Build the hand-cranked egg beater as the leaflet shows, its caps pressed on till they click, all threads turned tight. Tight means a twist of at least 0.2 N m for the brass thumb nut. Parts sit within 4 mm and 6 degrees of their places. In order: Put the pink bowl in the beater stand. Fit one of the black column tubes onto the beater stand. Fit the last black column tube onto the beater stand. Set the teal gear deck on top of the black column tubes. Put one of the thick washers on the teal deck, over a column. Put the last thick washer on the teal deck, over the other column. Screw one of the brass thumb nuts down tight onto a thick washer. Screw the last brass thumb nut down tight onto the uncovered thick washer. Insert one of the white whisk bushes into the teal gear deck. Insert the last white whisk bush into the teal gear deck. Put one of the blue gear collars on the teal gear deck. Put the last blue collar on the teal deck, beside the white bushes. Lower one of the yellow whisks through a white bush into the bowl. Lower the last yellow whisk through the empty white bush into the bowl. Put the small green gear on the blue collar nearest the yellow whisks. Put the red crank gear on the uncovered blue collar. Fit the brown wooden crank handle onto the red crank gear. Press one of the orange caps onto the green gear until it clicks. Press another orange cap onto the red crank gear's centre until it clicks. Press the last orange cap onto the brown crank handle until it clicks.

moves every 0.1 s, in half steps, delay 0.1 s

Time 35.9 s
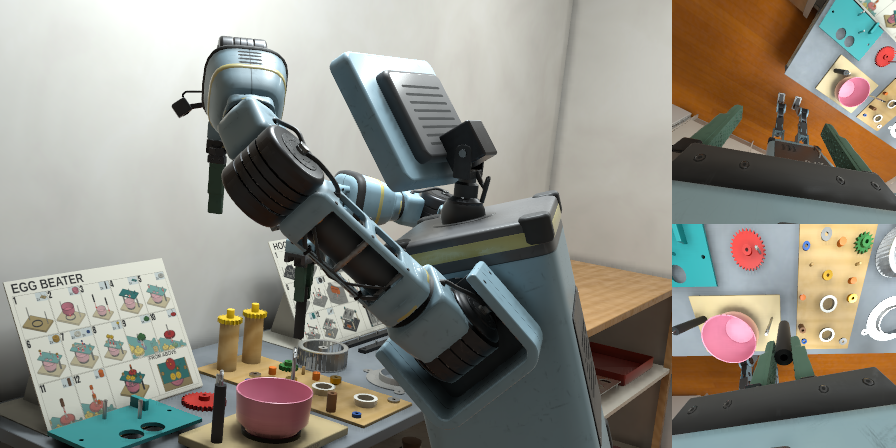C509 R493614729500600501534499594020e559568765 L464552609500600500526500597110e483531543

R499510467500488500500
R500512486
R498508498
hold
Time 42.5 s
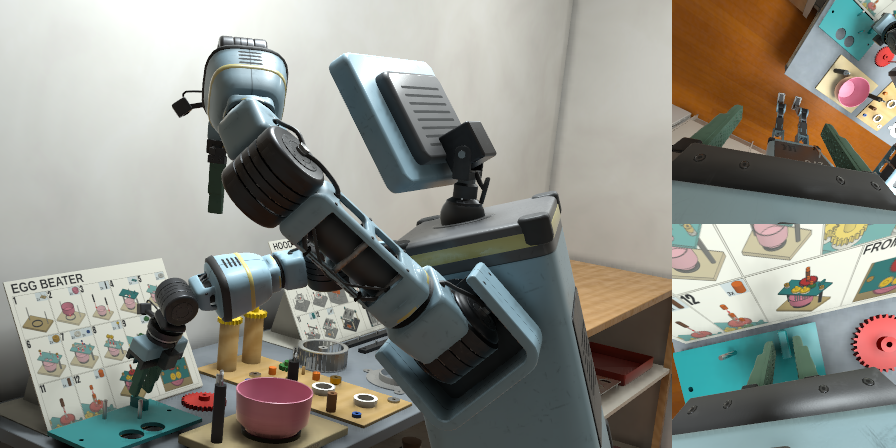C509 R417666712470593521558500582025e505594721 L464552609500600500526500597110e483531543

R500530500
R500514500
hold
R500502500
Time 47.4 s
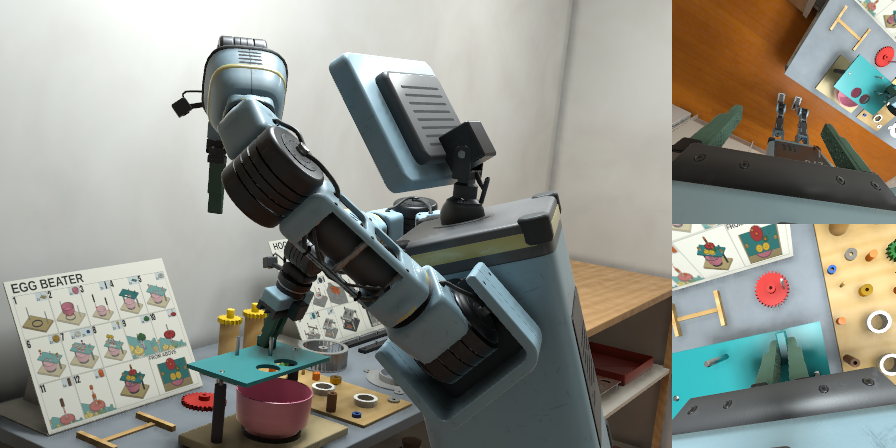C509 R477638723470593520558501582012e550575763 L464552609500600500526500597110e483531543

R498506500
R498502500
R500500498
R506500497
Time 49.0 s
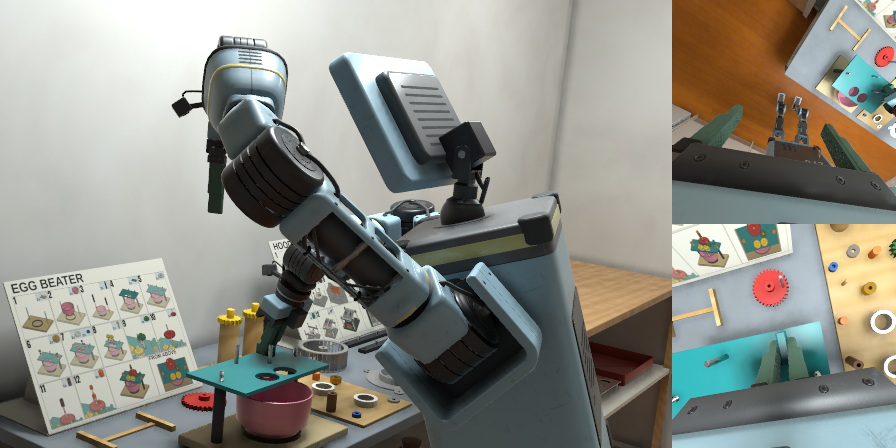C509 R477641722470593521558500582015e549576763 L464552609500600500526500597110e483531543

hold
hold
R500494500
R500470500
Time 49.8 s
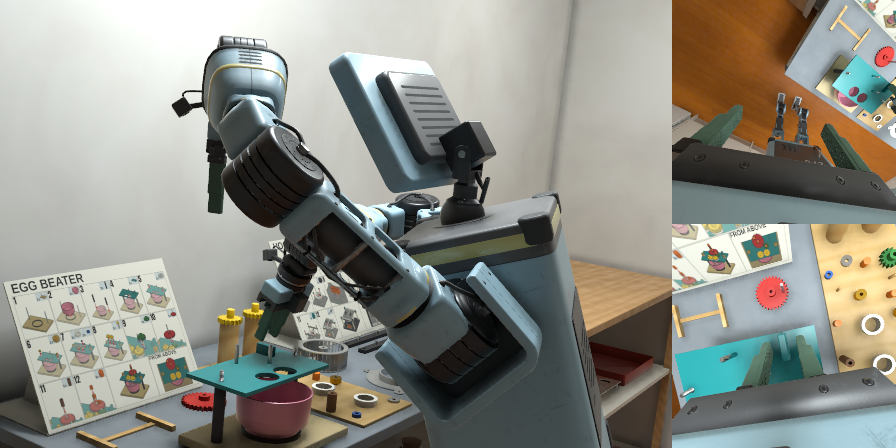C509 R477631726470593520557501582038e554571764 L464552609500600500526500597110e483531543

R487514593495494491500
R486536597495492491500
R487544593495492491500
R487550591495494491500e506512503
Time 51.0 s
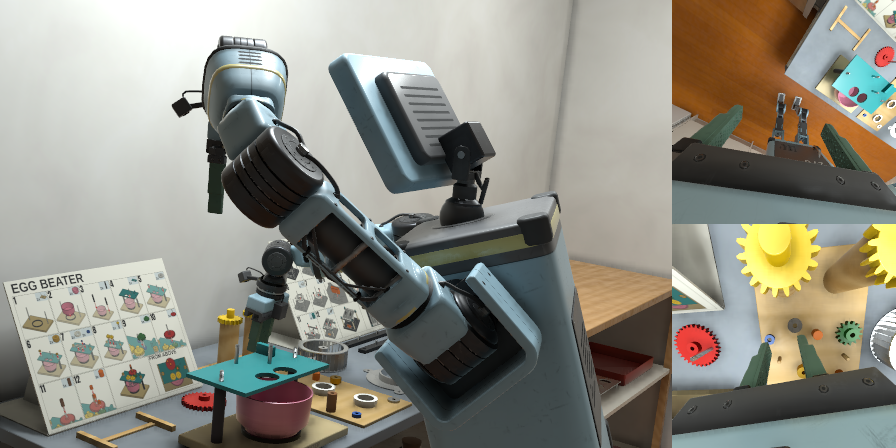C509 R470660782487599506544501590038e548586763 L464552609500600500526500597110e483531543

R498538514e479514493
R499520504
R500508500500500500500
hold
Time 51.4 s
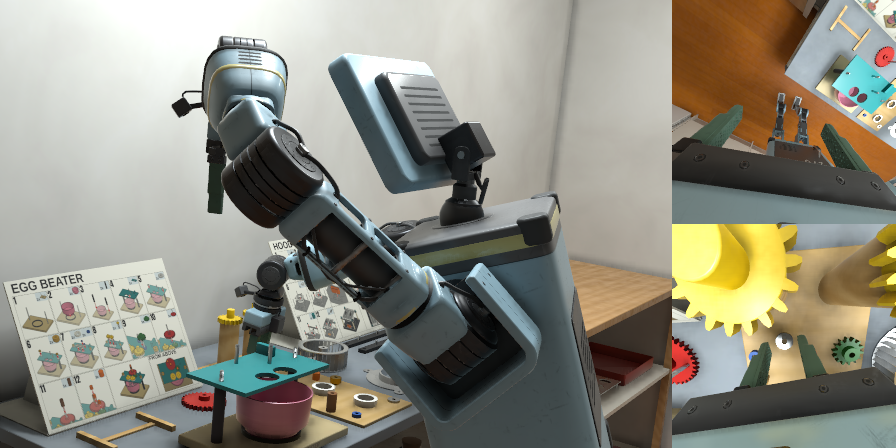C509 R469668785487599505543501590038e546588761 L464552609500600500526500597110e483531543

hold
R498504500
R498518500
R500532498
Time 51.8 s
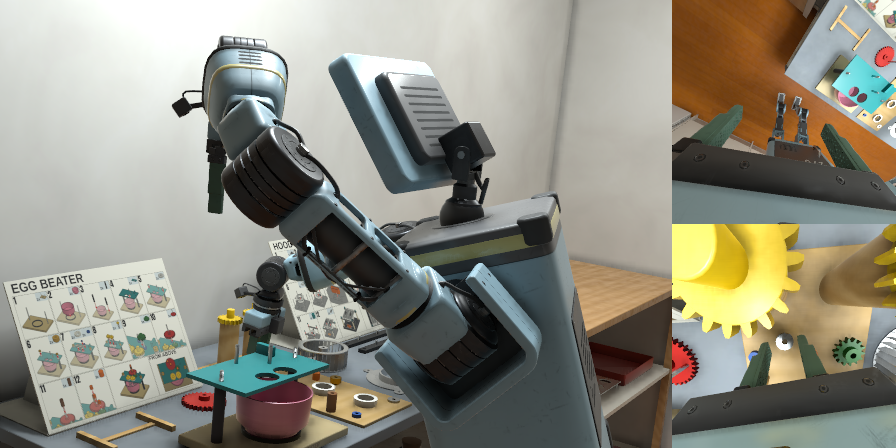C509 R469668785487599505543500590038e545589761 L464552609500600500526500597110e483531543

R500530500
R500520500
R500510500
hold
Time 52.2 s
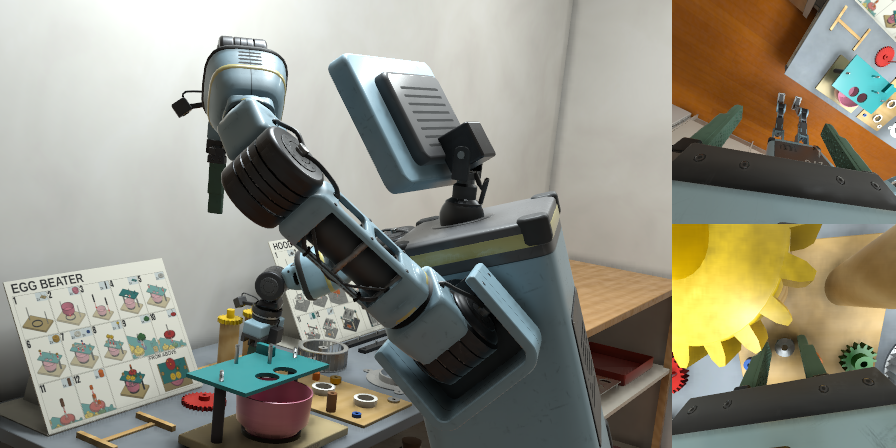C509 R469674785488599505543500590038e544592760 L464552609500600500526500597110e483531543

hold
R500500500500500500462
hold
hold
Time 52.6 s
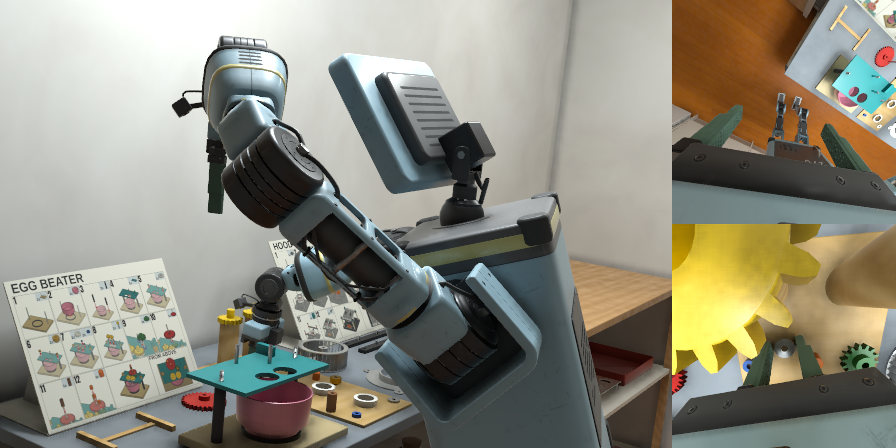C509 R469674785488599505543500590027e544592760 L464552609500600500526500597110e483531543

hold
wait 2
R499474494500498500500
R498446486500496500500
R499428467500490500500
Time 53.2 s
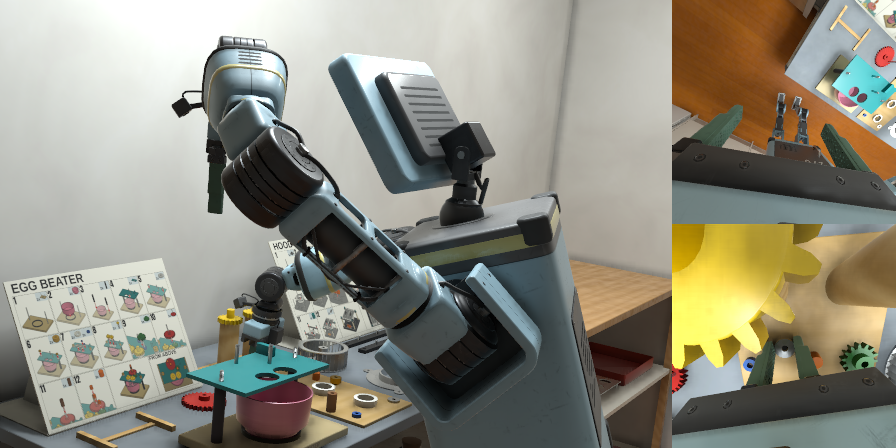C509 R469670784487599505542500591027e546589761 L464552609500600500526500597110e483531543

R497426447500486500500e519460511
R494428428500480500500e515460508
R494432416500476498500e510466503
R495440408500476498500e502474500
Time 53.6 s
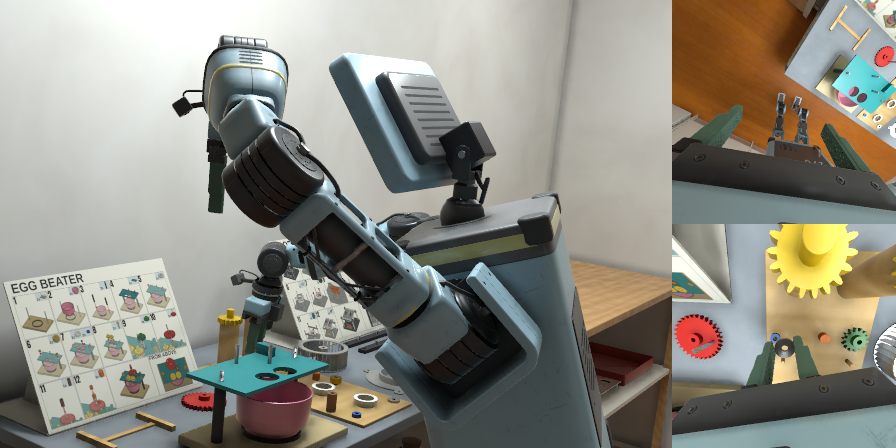C509 R468655771487599504530500595027e550581763 L464552609500600500526500597110e483531543

R491440404498474500500e496474497
R494450400498472498500e489480494
R494452400498472500500e483480492
R492456398500472500500e479480489
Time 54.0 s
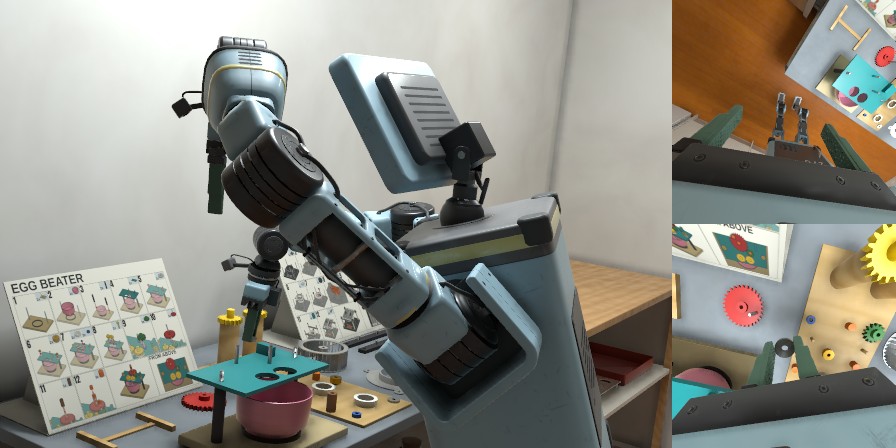C509 R466641748486599501508500600027e548576762 L464552609500600500526500597110e483531543

R492460396500472500500e468478483
R492464396498472498500
R490462396498472500500
R493470394500470500500
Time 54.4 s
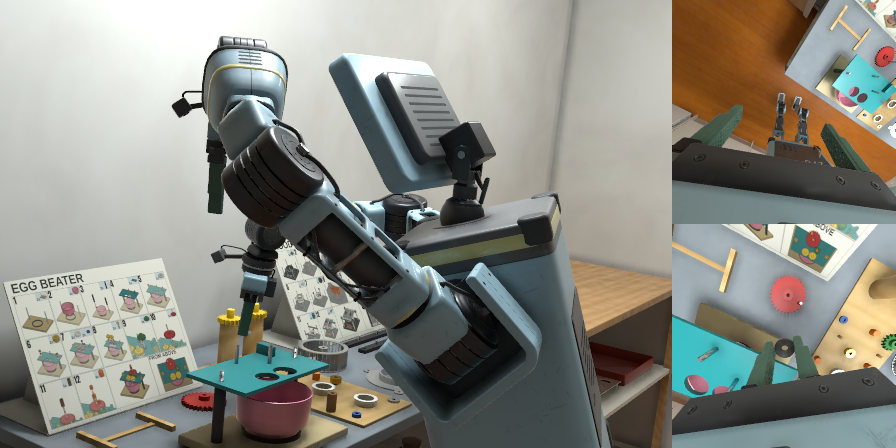C509 R464633727487599498489500599027e540571758 L464552609500600500526500597110e483531543

R493472392500470500500e452480467
R491476390500470500500e449482463
R491480390500470500500e447484458
R493490390498470500500e444488452
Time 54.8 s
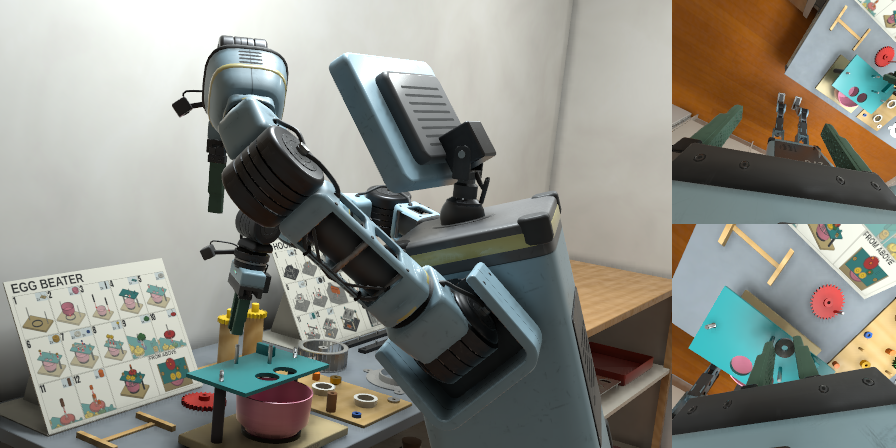C509 R462627700488599496464500593027e529568750 L464552609500600500526500597110e483531543

R491494392498470500500
R494512402500472500500
R495528419500478500500
R495534451498486502500
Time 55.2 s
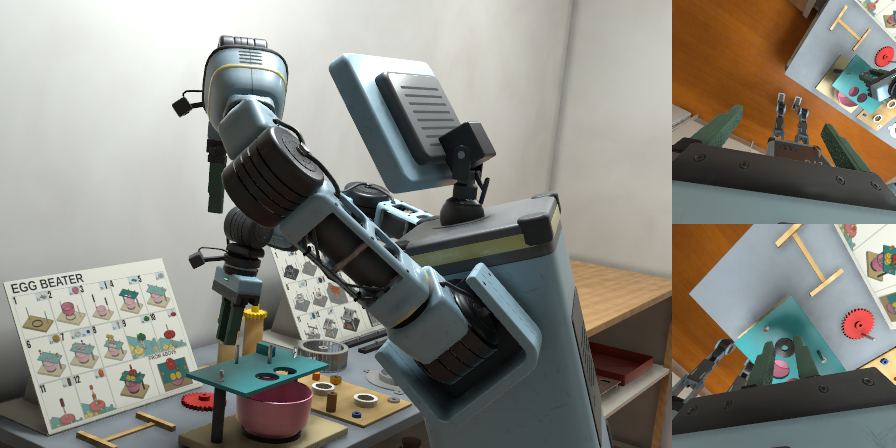C509 R460628681489599493447500585027e517568739 L464552609500600500526500597110e483531543

R499534482
R501524496
R500512500500500500500
R500504500
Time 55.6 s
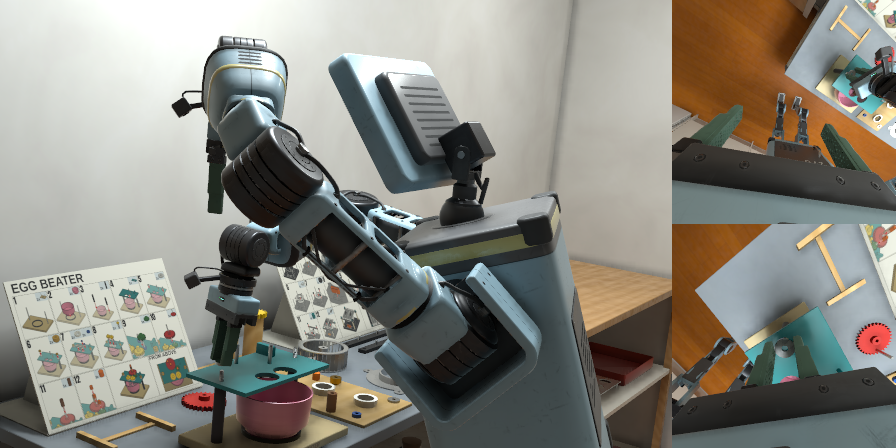C509 R459635677489599492443500582027e516571738 L464552610500600500526500597110e483531543

hold
hold
hold
R500502500
R500504500
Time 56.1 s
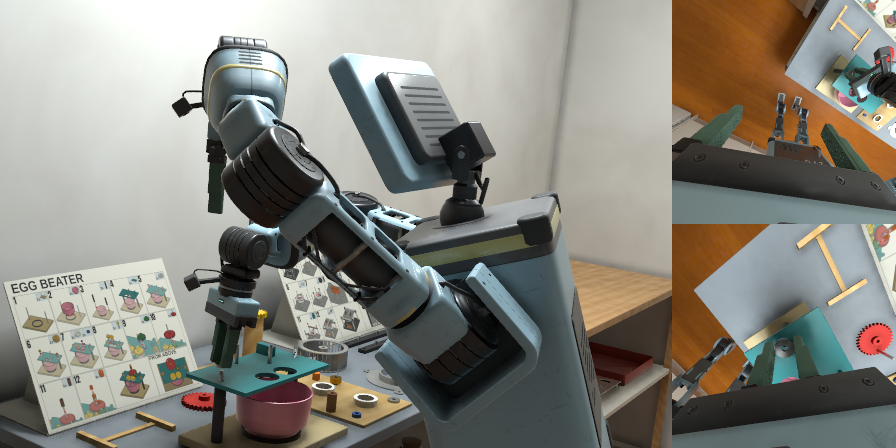C509 R459635676489599492443500582027e516571738 L464552609500600500526500597110e483531543

R500506498e498496498
R500508498
R500510500
R500510500
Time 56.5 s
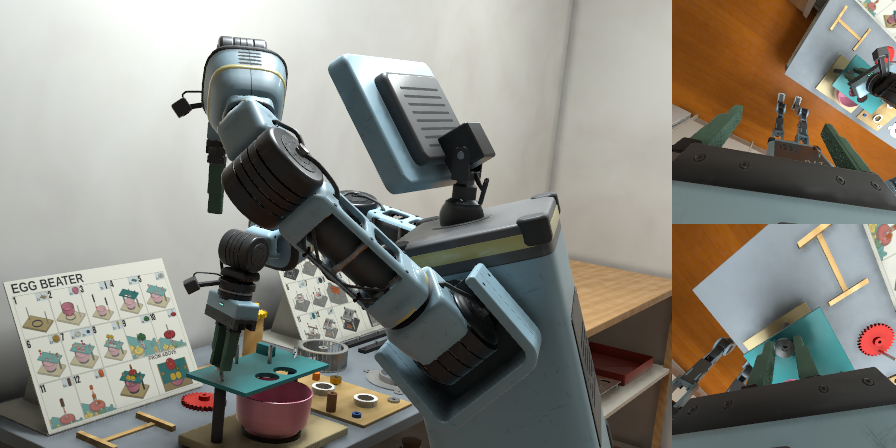C509 R459637676489599492443500582027e515571738 L464552609500600500526500597110e483531543

R500510500
R500510500
R500510500
R500510500
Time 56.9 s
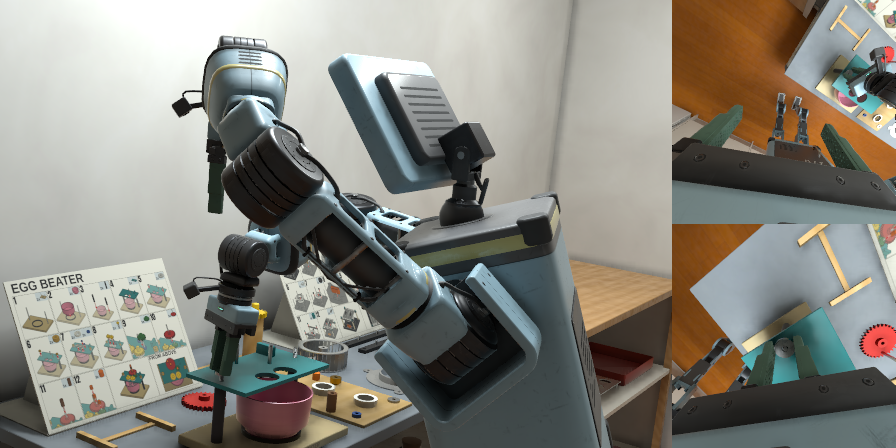C509 R459639676489599492443500582027e515573738 L464552609500600500526500597110e483531543

R500510500
R500510500
R500510500
R500510500
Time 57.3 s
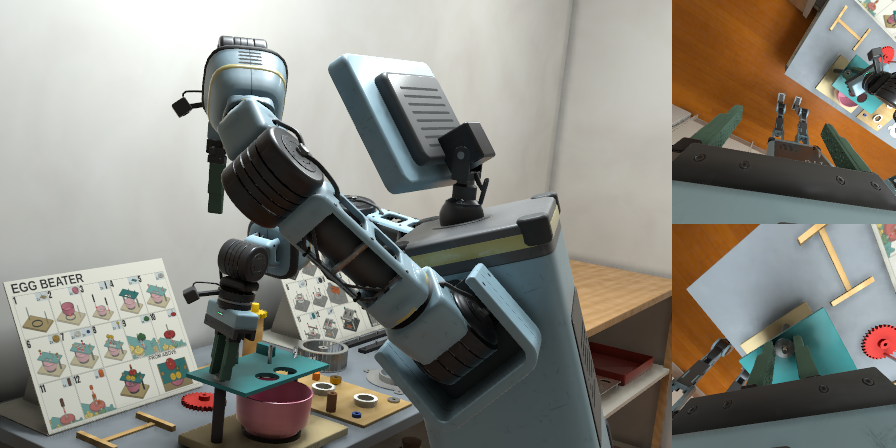C509 R459641676489599492443500582027e515574738 L464552609500600500526500597110e483531543

R500506500
R500502500
hold
hold
R500502500500500500510
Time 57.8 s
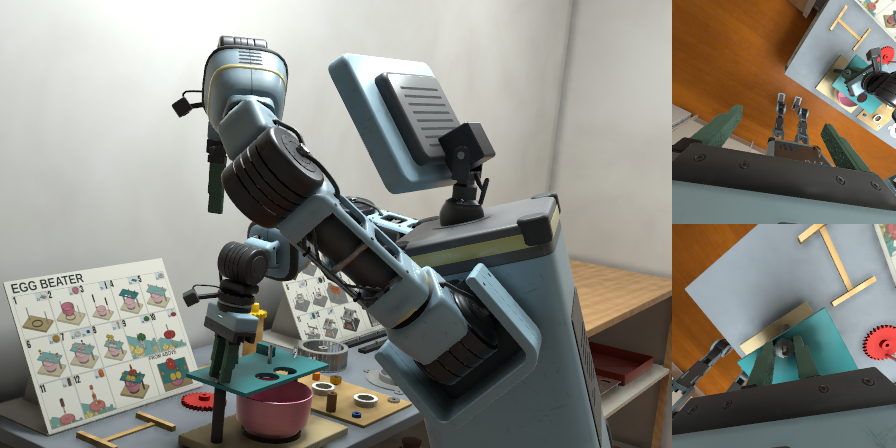C509 R459642676489599492443500582027e515574738 L464552609500600500526500597110e483531543

R500502500500500500508
hold
hold
R502486502
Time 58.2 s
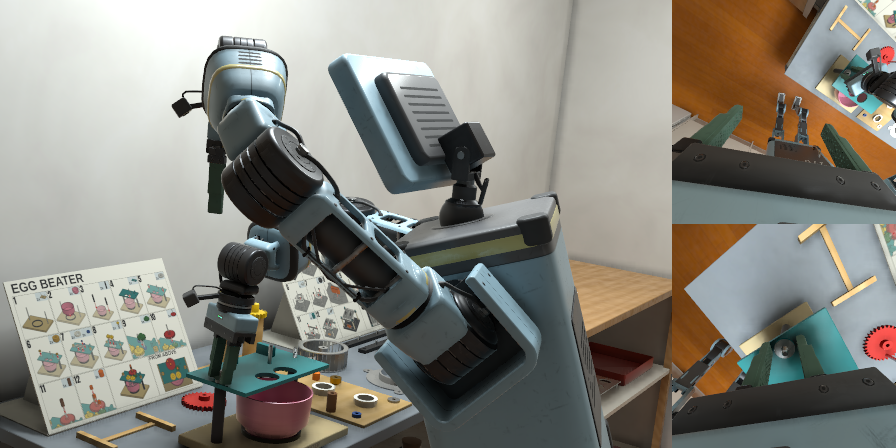C509 R459642676489599492443500582035e515575738 L464552609500600500526500597110e483531543

R505460505
R518442519500502500503
R537440538500506500500e543464540
R557450556498510502500e561470555
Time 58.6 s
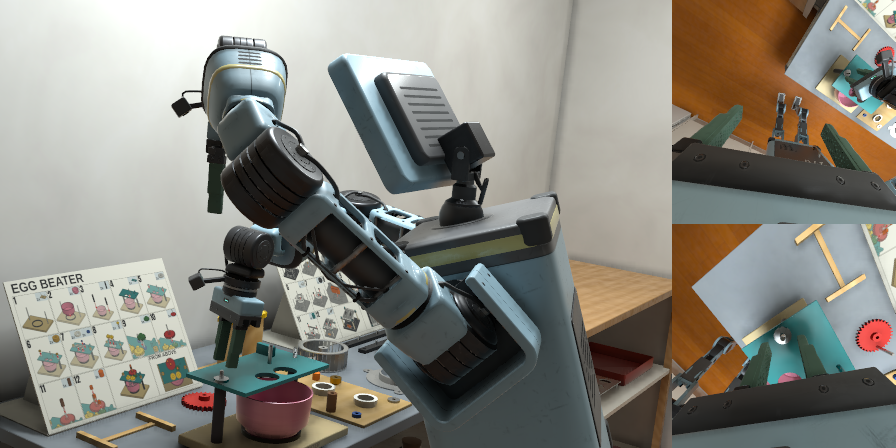C509 R464631680488599492445500584038e520569743 L464552609500600500526500597110e483531543

R569468570498512502500e579482568
R576488575498514502500
R578500578500514502500
R578510578500514502500
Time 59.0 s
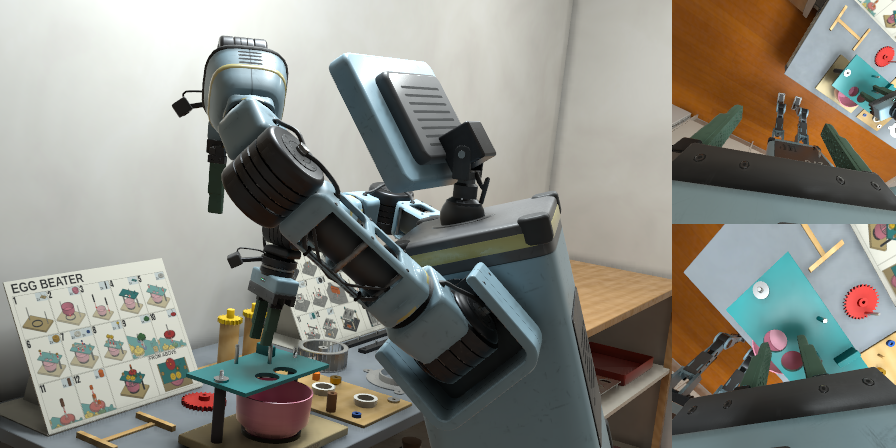C509 R482628698485599492455500589038e540568757 L464552609500600500526500597110e483531543

R578516578498514502500
R578520578498512502500
R576524575500512502500
R575528573500514502500
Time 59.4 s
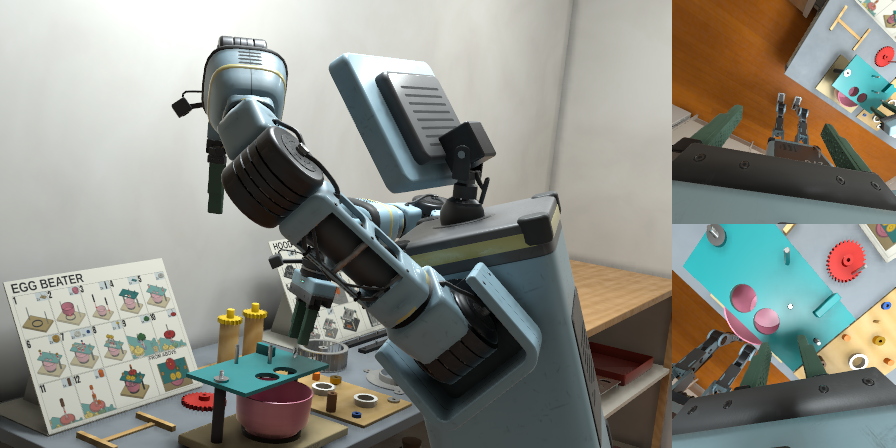C509 R498632713482598492463500593038e565575767 L464552609500600500526500597110e483531543

R575530573500514502500
R575534573500514502500
R573536573500512502500
R573538573500512502500
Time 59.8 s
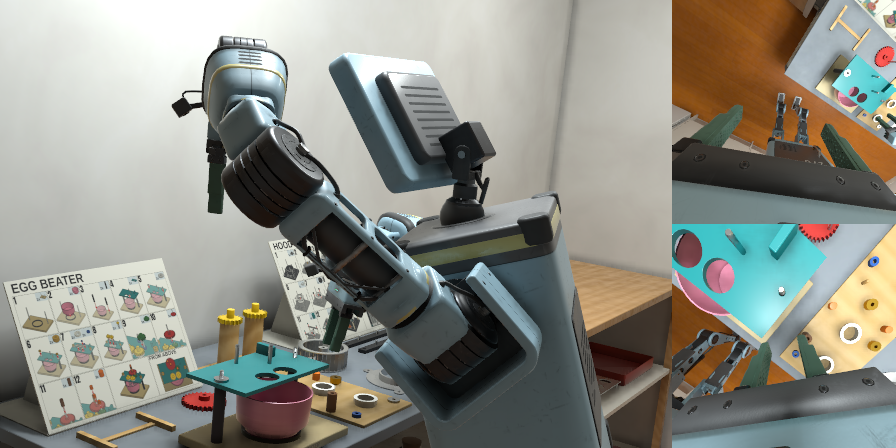C509 R515639728479598493473501596038e594582767 L464552609500600500526500597110e483531543

R571538573500512502500e618530468
R571542573500512502500e610530461 Le502498500
R571544571500512502500e601524454
R569546570500512502500e590516452
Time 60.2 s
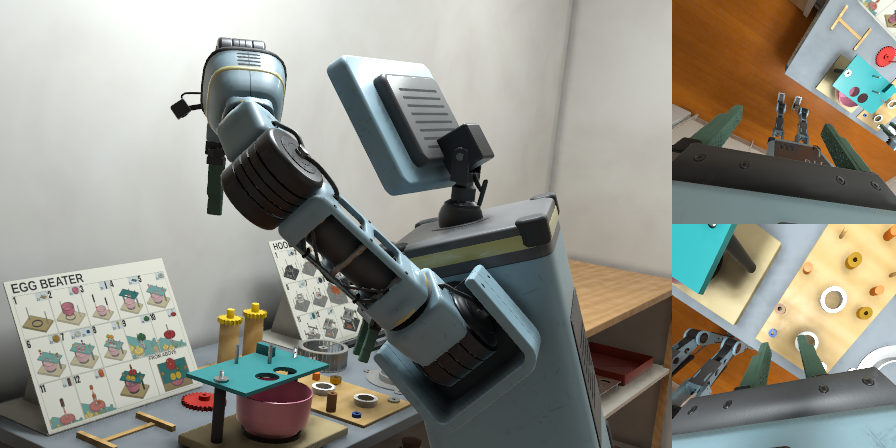C509 R530648744476597495481501598038e619588758 L464551609500600500526500597110e483530543

R569556568500512500500
R560554563500512502500
R553558556500510502500
R539552542502508502500e525506479
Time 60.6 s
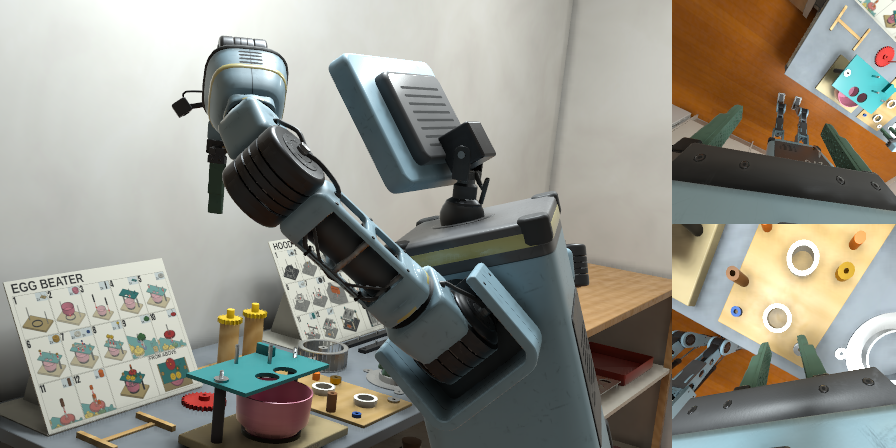C509 R544661757475597496490502599038e632589749 L464552609500600500526500597110e483531543

R521544523e509508491
R509532509e500502500
R502518502e498504502
Re498500502
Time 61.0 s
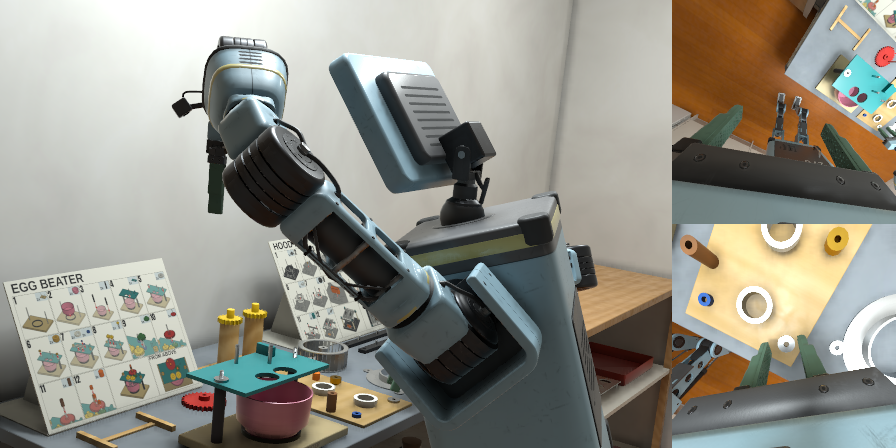C509 R547668760474597497492501600038e633590748 L464552609500600500526500597110e483530543

hold
R500500498
hold
hold
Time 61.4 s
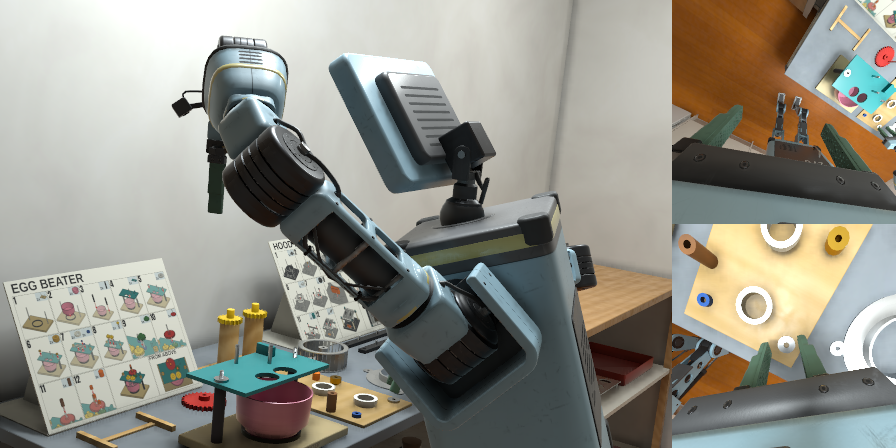C509 R547668760474597497492501600038e633590749 L464552609500600500526500597110e483531543

R500516500
R500532502
R500530502
R500520500
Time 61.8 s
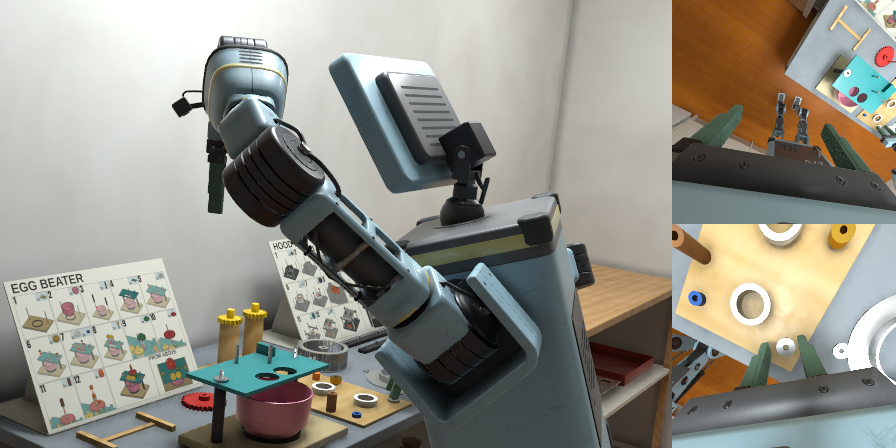C509 R547673760474597497492501600038e631590750 L464552609500600500526500597110e483531543

R500510500e500506500
hold
hold
R502500500500500500462
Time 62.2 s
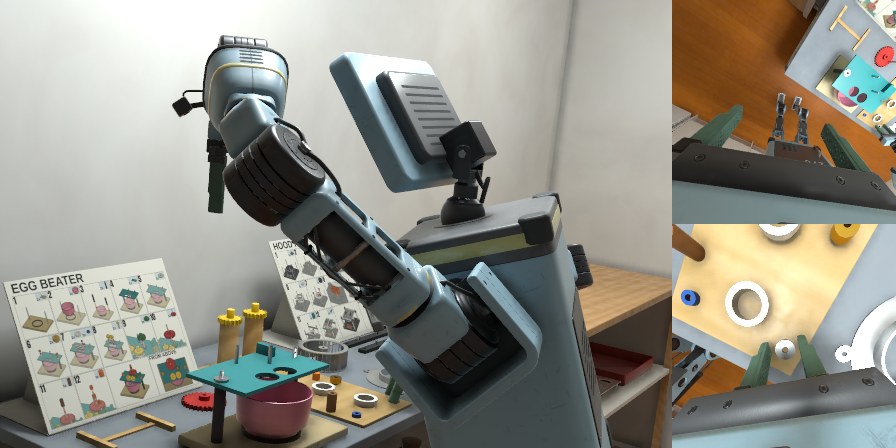C509 R547674760474597497492501600037e631591750 L464552609500600500526500597110e483531543

R500500500
hold
hold
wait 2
R493480493500496500500
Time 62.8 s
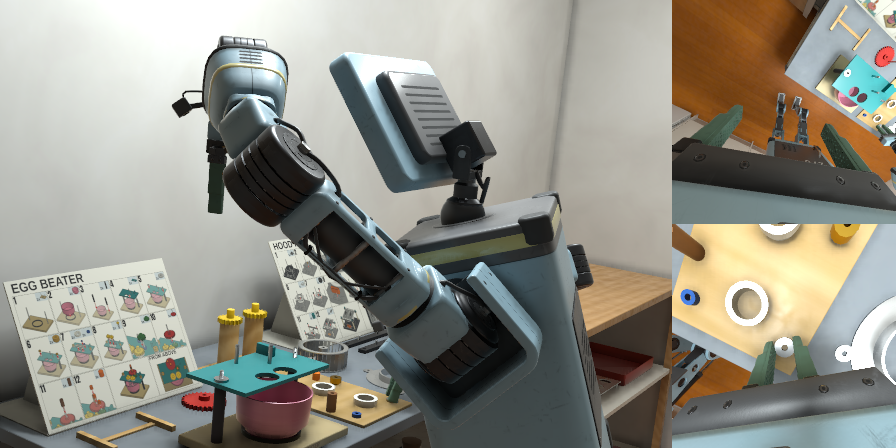C509 R547674760474597497492501600025e631591750 L464552609500600500526500597110e483531543

R482458485500494500500
R465446475500492500500
R450442465500488500500e471500520
R439442457500484500500e453498530
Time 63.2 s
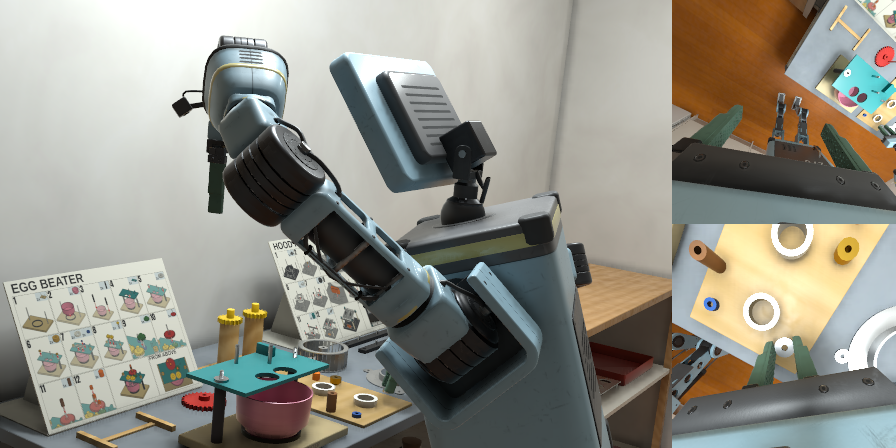C509 R540663755474597496485500599025e628590752 L464552609500600500526500597110e483531543

R434444452500482500500e442494536
R432446450500482500500e434492537
R433448448498482500500e426488538
R431450448498480500500e420486535
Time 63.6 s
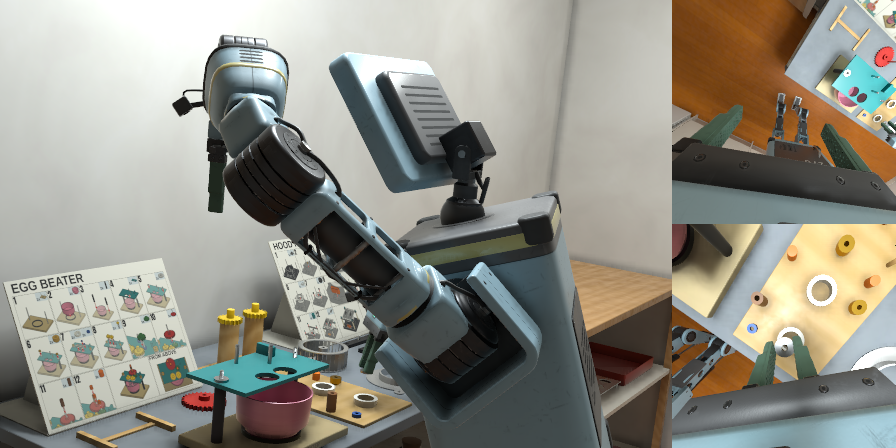C509 R525651745476597492472501596025e614588761 L464552609500600500526500597110e483531543

R430450450500480500500
R430454450500482500500
R431454448500482502500
R431456448500480500500
